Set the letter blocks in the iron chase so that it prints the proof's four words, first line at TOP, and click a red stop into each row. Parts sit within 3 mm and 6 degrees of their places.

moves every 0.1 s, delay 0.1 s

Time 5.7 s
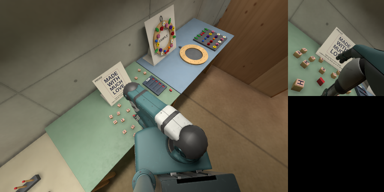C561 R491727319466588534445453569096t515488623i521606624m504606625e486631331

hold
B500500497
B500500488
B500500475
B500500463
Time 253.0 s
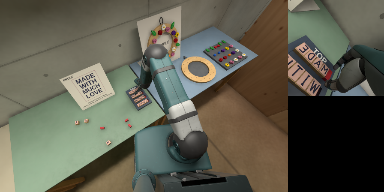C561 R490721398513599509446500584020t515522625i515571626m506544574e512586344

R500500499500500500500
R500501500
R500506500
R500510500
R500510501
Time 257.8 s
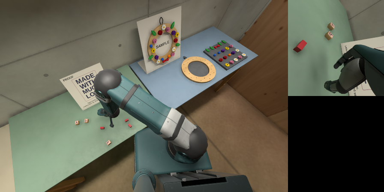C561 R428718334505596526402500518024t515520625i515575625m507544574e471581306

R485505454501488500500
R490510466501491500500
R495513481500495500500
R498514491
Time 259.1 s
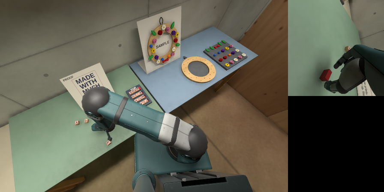C561 R420725310499596529400500496024t515520625i515575625m507544574e463587294

R501509500i500495500
R501505500t500505500i500495500
Rt500504500i500495500
R500501500t500505500i500495500
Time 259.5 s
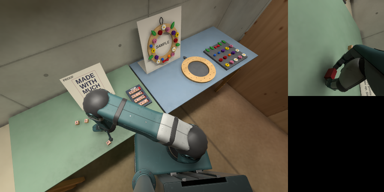C561 R420729310499595530400500495015t515526625i515569625m507544574e462591295

Rt500502499i500497499
Rt501507498i501493498m500500498
Rt501512497i502489497m500500497
R500499500t501513497i502488497m500500497
R500495500t501513497i502488497m500500497
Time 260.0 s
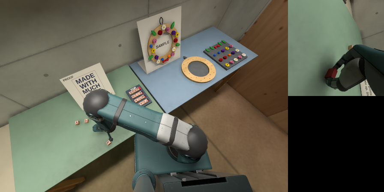C561 R420730310499595530400500495012t515528624i515566625m507544573e462591295

R501490501499501500500i501487497m500500497
R505485506498505501500m500500497
R509484511496509501500m500500497
R513494515494512502500
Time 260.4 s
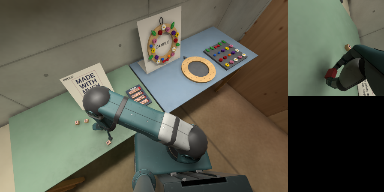C561 R421725311499596527400499500012t515528624i515566625m507544568e464587295

R514506517494513502500m500500497
R510512511496509501500
R504511505m500500497
R501508502500501500500
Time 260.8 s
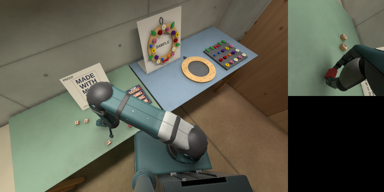C561 R426727316501598520401498515012t515528624i515566625m507544565e465588300

R501506501
Rm500501499
R500501500
hold
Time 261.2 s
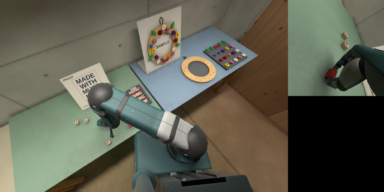C561 R426729316501598520401498515012t515528624i515566625m507545563e465590301

hold
R500499500t501510497i502491497
Rt500503499i500497499
R500499500t500499500i500501500
Rt500497500i500503500
Rt500495500i500505500
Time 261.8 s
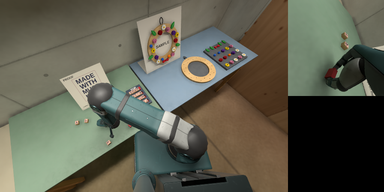C561 R426729316501598520401498515014t515527624i515567625m507545563e465590301

Rt500491500i500508500m500499505
Rt500493500i500505500m500498507
Rt500496500m500498508
R500495500m499500506
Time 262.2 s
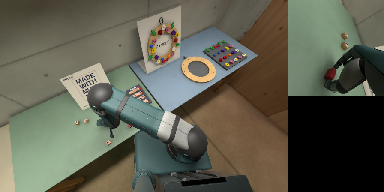C561 R426729316501598520401498515024t515520624i515574625m507544567e465590301

R500488500
R500487499500500499500m500501502
R500492499499499498500t500501500
R500496500500499498500m500500501
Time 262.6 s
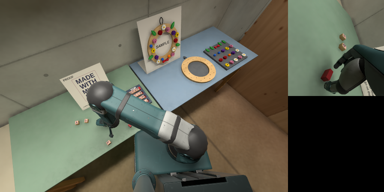C561 R426726316501598520401498515025t515519624i515575625m506543573e466586300

R500498500
hold
hold
R500505501499502500500
